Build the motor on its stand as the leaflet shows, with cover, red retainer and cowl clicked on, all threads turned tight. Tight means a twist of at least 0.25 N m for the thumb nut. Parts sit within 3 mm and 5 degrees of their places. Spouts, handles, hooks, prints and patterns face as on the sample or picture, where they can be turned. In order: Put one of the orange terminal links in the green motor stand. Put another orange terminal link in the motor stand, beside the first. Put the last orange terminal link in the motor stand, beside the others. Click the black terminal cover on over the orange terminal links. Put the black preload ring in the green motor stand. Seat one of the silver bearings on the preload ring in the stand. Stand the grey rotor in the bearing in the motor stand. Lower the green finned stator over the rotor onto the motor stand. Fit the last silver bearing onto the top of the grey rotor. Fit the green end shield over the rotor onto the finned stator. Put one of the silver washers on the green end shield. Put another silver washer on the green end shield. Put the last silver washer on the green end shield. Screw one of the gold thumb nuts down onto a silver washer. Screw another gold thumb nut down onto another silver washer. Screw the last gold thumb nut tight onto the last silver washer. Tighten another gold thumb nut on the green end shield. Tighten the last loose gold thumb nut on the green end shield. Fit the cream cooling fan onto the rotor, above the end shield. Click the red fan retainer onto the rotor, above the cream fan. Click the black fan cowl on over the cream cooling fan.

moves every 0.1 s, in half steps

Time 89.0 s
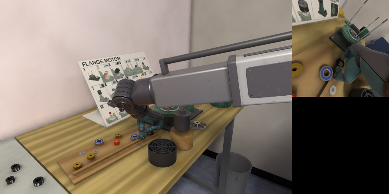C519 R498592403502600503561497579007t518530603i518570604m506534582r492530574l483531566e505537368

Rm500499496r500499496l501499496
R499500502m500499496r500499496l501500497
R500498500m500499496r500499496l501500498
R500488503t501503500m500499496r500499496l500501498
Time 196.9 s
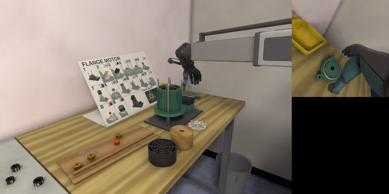C519 R558576510499600499559501581093t515485619i521609616m504611620r488611616l471607594e556524464

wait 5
R498500499
hold
hold
hold
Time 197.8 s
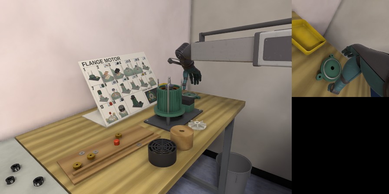C519 R558576510500600500559501581093t515485619i521609616m504611620r488611616l471607594e556524463

R500516503501500498500
R501536506
R501558506
R502566504
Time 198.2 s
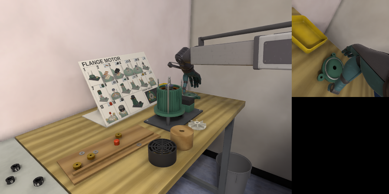C519 R558583511500600500559500581093t515485619i521609616m504611620r488611616l471607594e556530464

R502552501
R500528500
R498512499
hold
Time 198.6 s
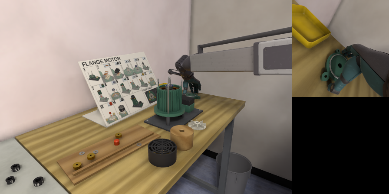C519 R559591511500600500559500581093t515485619i521609616m504611620r488611616l471607594e556537464

hold
hold
Rt500502502i500495503m500495502r500498501l500497503
Rt500504503i500494503m500494503r500497502l500496504
Ri500493503m500494502r500497502l500496503
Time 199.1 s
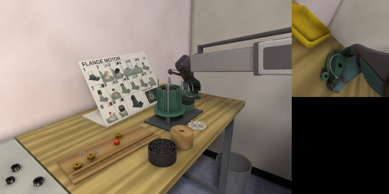C519 R558591511500600500559500581093t515486620i521605618m504607622r488610617l471604597e556537464

Rt500504502i500495502m500495501r500497502l501495503
Rt500504501m500495500r500496502
Ri500501499m500494500r500496501
Rt500503500m500495500r500496501l500499501
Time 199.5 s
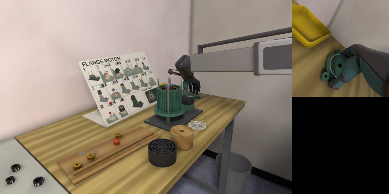C519 R559591511500600500559500581093t514491622i521602619m504602623r488606619l472600599e556537464

Rm500500501r500495500
Rt500504500m500501500r500495500l500497501
Rt501511502i500495502m500495501r500494500l500496502
Rt501523502i500489503m500491500
